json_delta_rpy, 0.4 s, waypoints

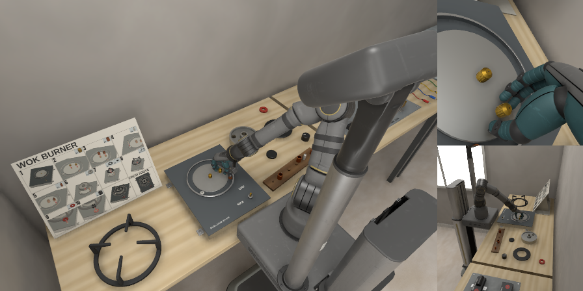R 418 86 63, 0 0 -100, 92 38 0, 25, tips 13 20 104, 20 58 106, 5 58 105. Base. Camera -192 494 938, 59 -39 -71, -55 -83 -1

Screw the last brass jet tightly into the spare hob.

{"arm": {"position": {"x": 3.8, "y": 1.0, "z": 2.0}, "rotation": {"roll": 0.3, "pitch": -0.5, "yaw": 25.2}, "thumb": {"thumb_x": 0.1, "thumb_y": 0.1, "thumb_z": 0.0}, "index": {"index_x": 0.0, "index_y": -0.1, "index_z": 0.0}, "middle": {"middle_x": 0.0, "middle_y": -0.3, "middle_z": 0.1}}, "base": {"forward": 0.8, "left": -0.2, "turn_left": 0.0}}
